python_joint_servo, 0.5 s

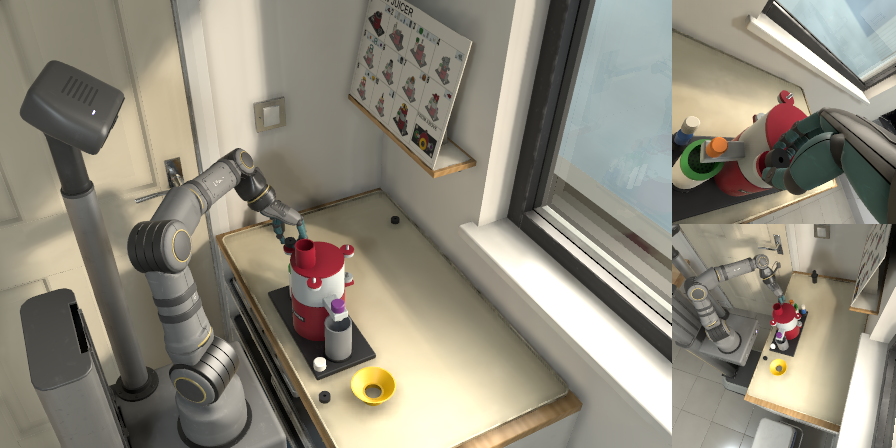R joints 48 -15 96 101 -23 79 97, 336 238 235, 1 0 -100, 72 -69 1, 19, tips 13 23 104, 18 55 105, 3 54 104. Torso joints 495. Base. Camera -70 -818 1177, 35 70 -62, 90 -45 0
arm.servo_j([0.837, -0.254, 1.684, 1.769, -0.406, 1.383, 1.701])
arm.gripper.move(0.019)
arm.move_thumb(0.013, 0.023, 0.104)
arm.move_index(0.018, 0.055, 0.105)
arm.move_middle(0.003, 0.054, 0.104)
torso.move(0.495)
base.move(0.000, 0.000, 0.000)

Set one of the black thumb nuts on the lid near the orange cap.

arm.servo_j([0.254, -0.305, 1.069, 1.959, -0.359, 1.078, 1.275])
arm.gripper.move(0.025)
arm.move_thumb(0.013, 0.020, 0.104)
arm.move_index(0.018, 0.058, 0.105)
arm.move_middle(0.003, 0.058, 0.105)
